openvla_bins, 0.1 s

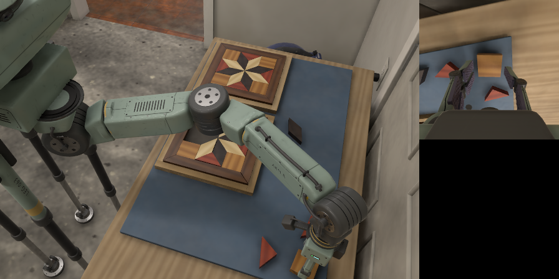R 228 276 815, 0 61 79, -48 70 -53, 63. Base. Camera 878, 0 -61 -79

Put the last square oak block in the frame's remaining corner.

128 131 130 128 128 128 133 128 128 128
